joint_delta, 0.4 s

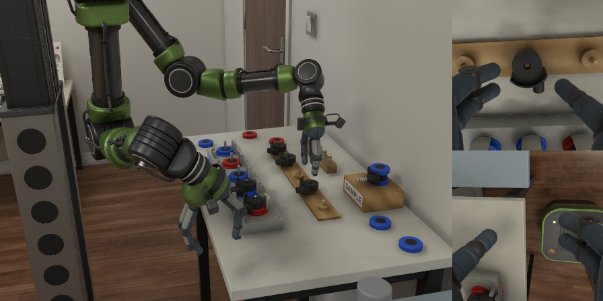R joints 75 -19 131 48 -98 114, 245 -451 971, 13 2 -99, -99 -8 -14, 62, tips 0 -40 146, 12 39 147, -12 39 147. L joints -26 29 70 38 -85 109, 572 -95 933, 0 0 -100, -14 -99 0, 55, tips 0 36 145, 12 -35 146, -12 -36 147. Torso joints 712. Base. Camera 107 -1292 1510, 18 91 -39, 98 -20 -3

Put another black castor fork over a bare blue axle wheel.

R499500500500500500501t500500500i500500500m500500500 L499499464502530478501t500500500i500500500m500500500 B500500500
